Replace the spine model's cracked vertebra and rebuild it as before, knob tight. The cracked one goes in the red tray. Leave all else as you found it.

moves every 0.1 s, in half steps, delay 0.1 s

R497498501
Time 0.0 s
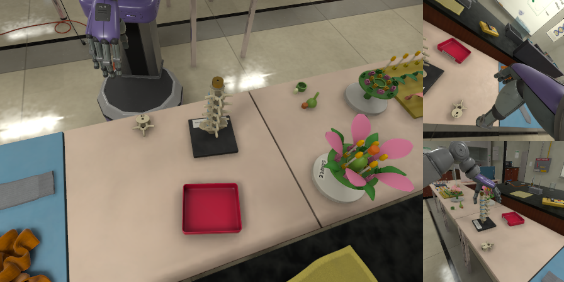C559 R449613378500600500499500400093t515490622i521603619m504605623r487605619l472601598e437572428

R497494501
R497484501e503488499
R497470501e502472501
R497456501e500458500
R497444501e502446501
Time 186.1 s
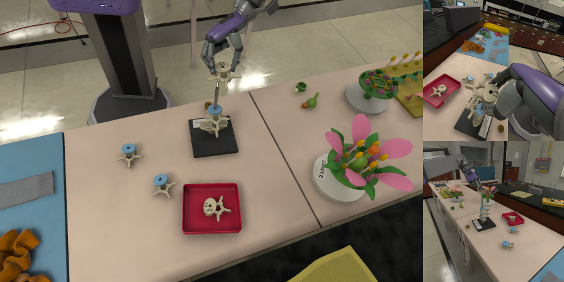C559 R515615374507592461401500483038t515518622i524571623m506571623r492529564l483531556e517572416

R491510491
R496502500
hold
hold
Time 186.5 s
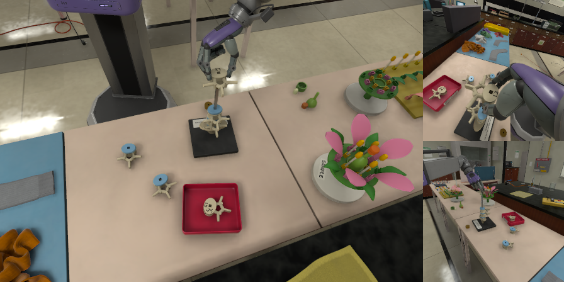C559 R513617372507591460401500483038t515518622i524571623m506571623r492529564l483531556e515574414

R497498501
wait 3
R497504503498500499500
R498510504496500498500
R498518504
R499526502
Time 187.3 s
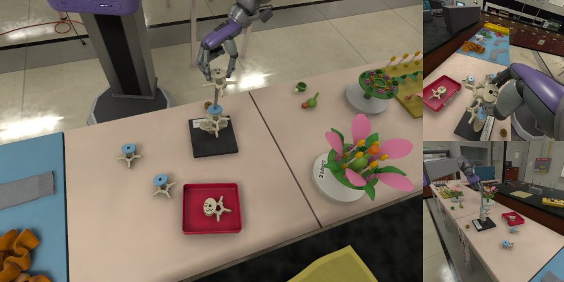C559 R513618373507591459401500484038t515518622i524571623m506571623r492529564l483531556e515575414

R497546501
R497566501
R497582501
R497590501t500517496r499500498
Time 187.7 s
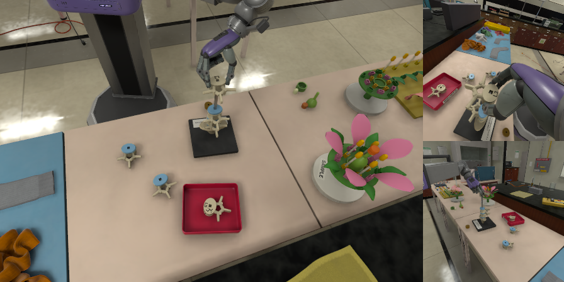C559 R513626373507591458401500483038t516517622i524571623m506570623r492529564l483531556e515582415

R497588501
R497582501
R497560501t501519496
R497540501
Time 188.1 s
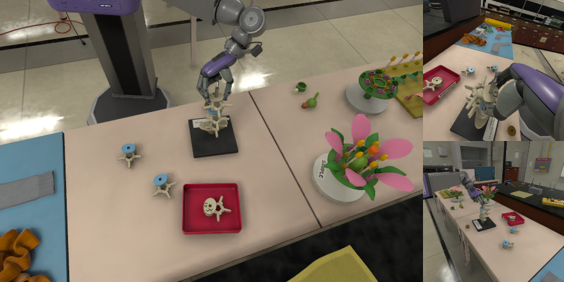C559 R513643373507591458401500483038t515517622i524571623m506570623r492529564l483531556e515597415

R497518501
Rt501516497i499492498m500494498r500500499
Rt501513498i499494499m500496499
hold
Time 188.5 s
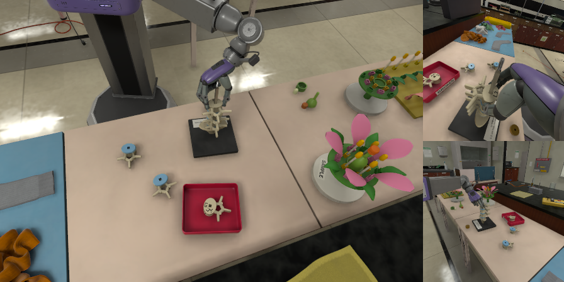C559 R513648373507591458401500483039t515517622i524570623m507570623r492529564l483531556e515602415

hold
Rt500507499i500497499m500497499
Rt500500499i500499500m500499500r499500500
Rt500499500i500501500m500501500r499500500
Rr500500499
Rt500499500i500501500m500501500r500500499
Rt500499500i500502500m500502500r501500500l500500501
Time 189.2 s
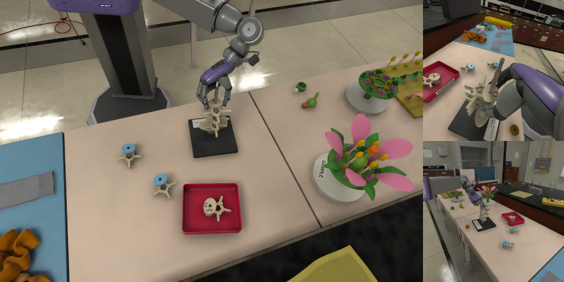C559 R513648373507591459401500483042t515515622i524572623m507572623r492529564l483531556e515602415

Rt500495500i500505500m500505500r500500501l500500502
Rt500493500i500510500m500511500r500500505l500500508
Rt500491500i500512500m500513500r499502509l500499508
Rt500494500i499510500m500511500l500500506
Rt500498500r500501505l500500506
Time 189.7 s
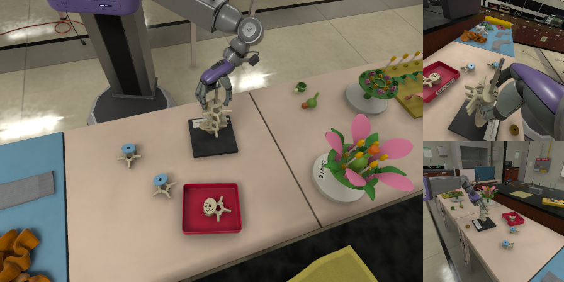C559 R513648373507591459401500483059t515508622i524582623m507582623r492529570l482531562e515602415

Rt500501500r500501503
R497494507t500502500r500501503l500500504
R494486517r500501503l500501502
R489472530l500501502
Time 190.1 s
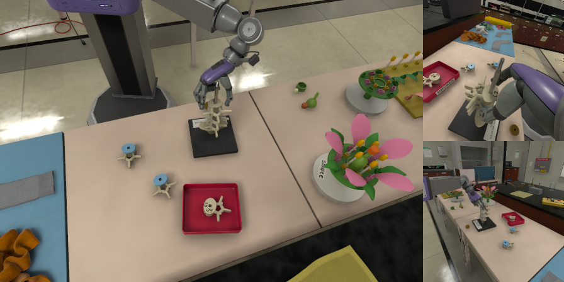C559 R513648373507591459401500483066t515507622i523587623m507588623r492531576l482531567e514601415

R476460539l500501502
R458456536500496500500l500501502
R439460519500492500500l500501502
R424476488500488500500
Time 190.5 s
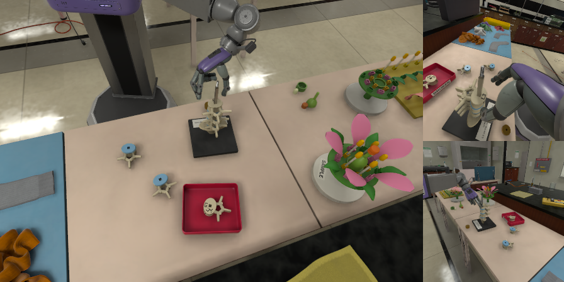C559 R509642379508591459402500483065t515507622i523587623m507588623r492531578l482532569e510596421

R413492459500486500500
R411510434500484500500
R416522418500484500500
R425534409500484500500
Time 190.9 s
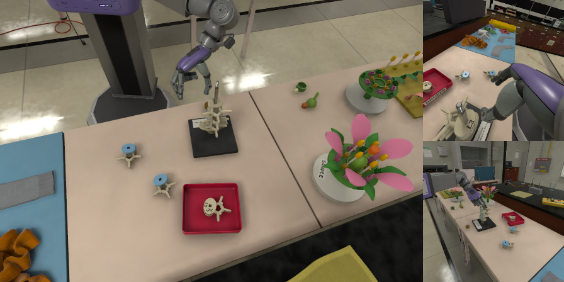C559 R495640374511591460403501474065t515507622i523587623m507588623r492531578l482532570e494594419

R434542404499484502500
R443548404499482502500
R450552401500482500500
R457558401500482500500
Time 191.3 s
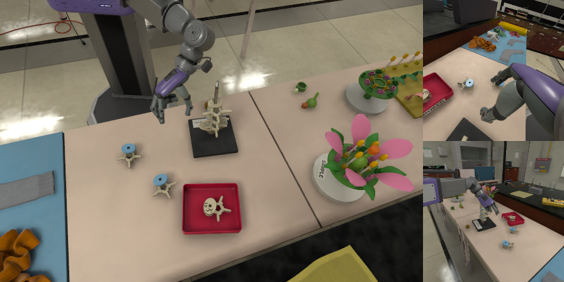C559 R481649354516591462407500462065t515507622i523587623m507588623r492531578l482532570e478603402

R463562402500484500500
R469570405500484500500
R474574407500484500500
R478580418500488500500
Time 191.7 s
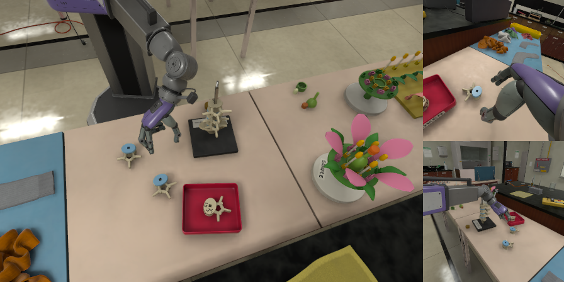C559 R475659338519591464411500454065t515507622i523587623m507588623r492531578l482532570e472610391

R484580433498492499500
R490574454498496499500
R495558476
R498536490
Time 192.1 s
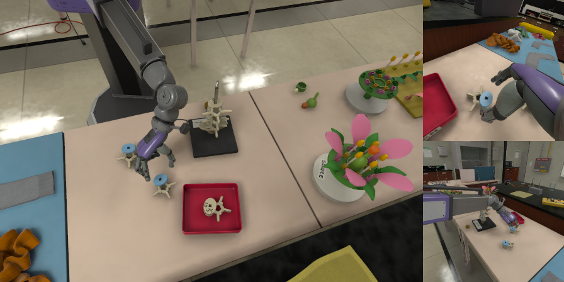C559 R472674324522591466415500448065t515507622i523587623m507588623r492531578l482532570e469623379

hold
hold
hold
hold
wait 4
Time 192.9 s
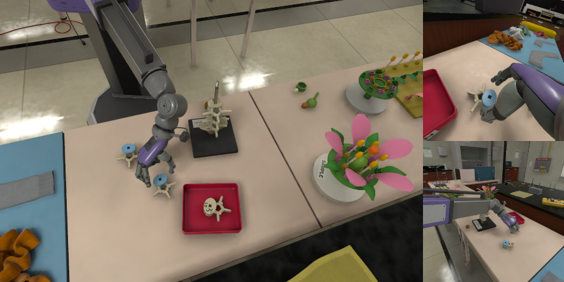C559 R472679323522591465415500448065t515507622i523587623m507588623r492531578l482532570e469628378

R499506502
R499516502
R499524502
R497524501
R497516501
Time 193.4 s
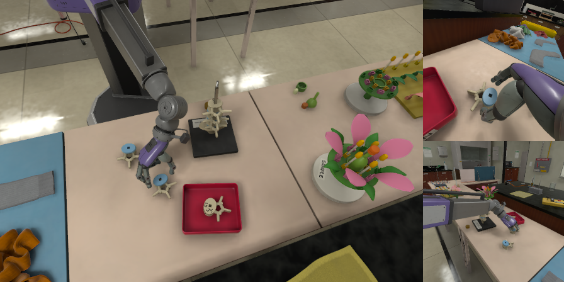C559 R472682323522591465415500448065t515507622i523587623m507588623r492531578l482532570e469631377

hold
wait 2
Rt500503500i500498500m500497500
Rt500506500i500495500m500493500
Rt500509500i500492500m500490500
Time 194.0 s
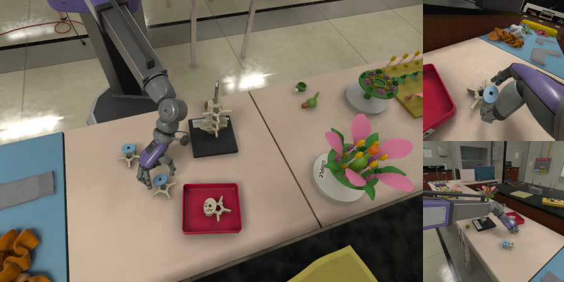C559 R472684323522591465415500448065t515508622i523587623m507588623r492531578l482532570e469632377

Rt500510500i500490500m500489500
Rt500508500i500491500m500489500
Ri500491500m500494500
Rt500493500m500499499
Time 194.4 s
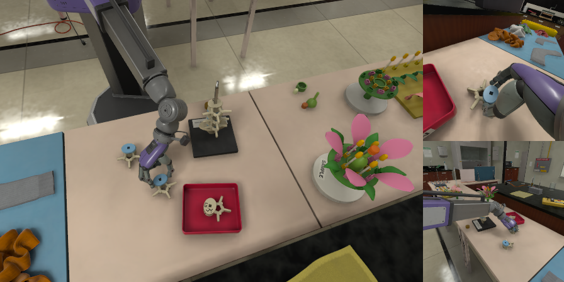C559 R472684323522591465415500448044t515517622i523576623m507576624r492531578l482532570e469632377

Rt500499500i500497500m500497499
Rt500506498i500497499m500495498r500499496l501499498
Rt501514497i500497499m499493498l502499496
R498490504t501512498r500499496
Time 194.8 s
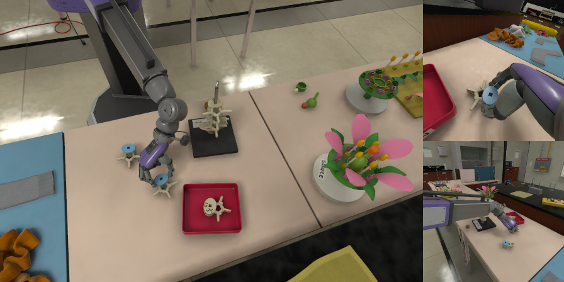C559 R472684323522591465415500448043t515515622i524573623m507573623r492531577l482532569e469632377

R498476504t500512498i499493499m500491498r500499496l502499496
R501454512r500499496l501499496
R508432526r500499496l501499496
R518414543500504500500t500511498r500499496l501499496
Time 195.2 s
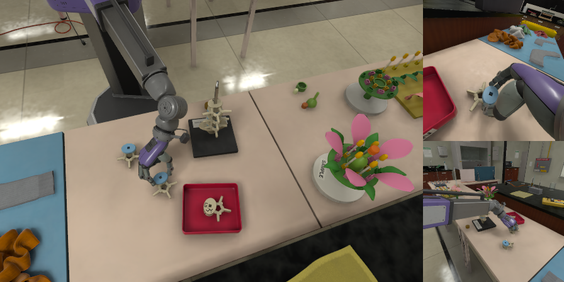C559 R472680324521591465415500448042t515516622i524573623m507573623r492530573l483531564e469629378

R529404557500508500500r500499496l501500497
R541400565500514500500r500499496l501500497
R549402566500516500500r500499496
R555402562500518500500r500499496l500500498
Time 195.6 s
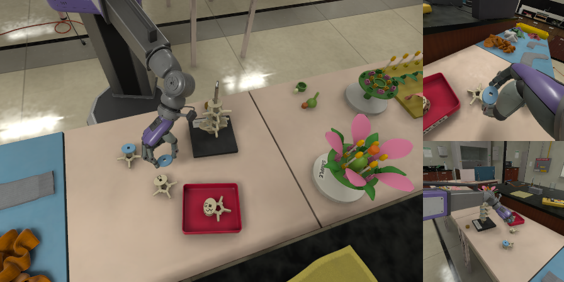C559 R477664333520591464412500452042t515516622i524573623m507573623r492529569l484530560e474614386

R560404558500518500500
R563404555500518500500
R567406555500518500500r500501498l500501499
R569408555500518500500
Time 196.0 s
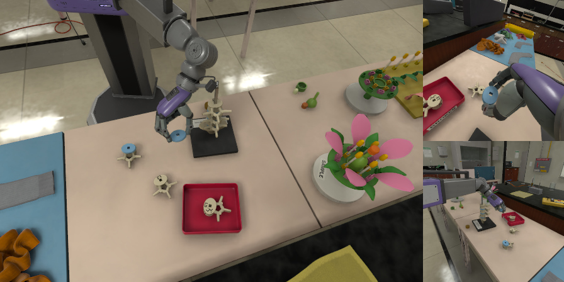C559 R488646344516591462407500462042t515516622i524573623m507573623r492528566l483530558e486599394

R573410557500520500500
R574414560501520498500r499501498
R573418566501518498500
R566430572500516500500
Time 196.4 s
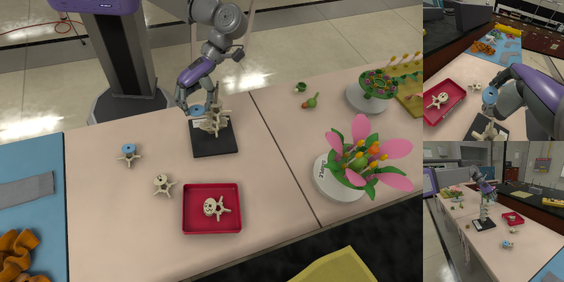C559 R501629355511591460403500474042t515516622i524573623m507573623r492529565l483531556e502585401

R557444578500512500500
R540468571
R524490555
R511502534
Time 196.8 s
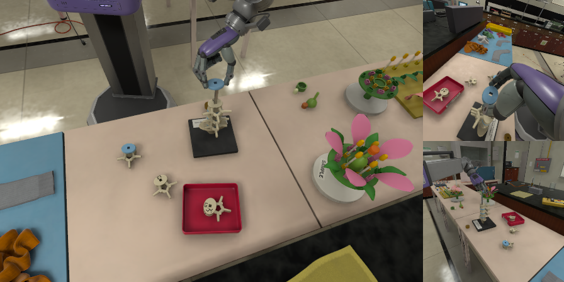C559 R512618368508591459402500482042t515516622i524573623m507573623r492529564l483531556e513575411

R502504516502502501500
hold
hold
R498498499
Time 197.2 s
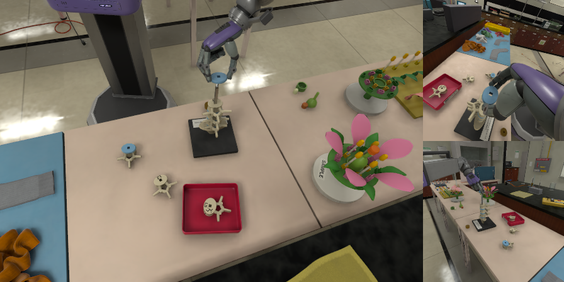C559 R514619373507591460402500483042t515516622i524573623m507573623r492529564l483531556e515576414

hold
hold
hold
R498498499
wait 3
R496500500505496498500
R494502499510492498500
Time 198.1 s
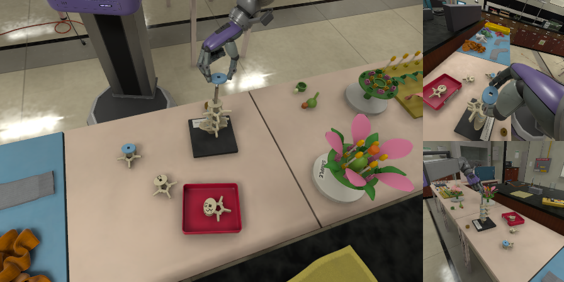C559 R514619372507591460402500483042t515516622i524573623m507573623r492529564l483531556e515576414

R494508499509494500500
R496516498
R498530499
R498544499
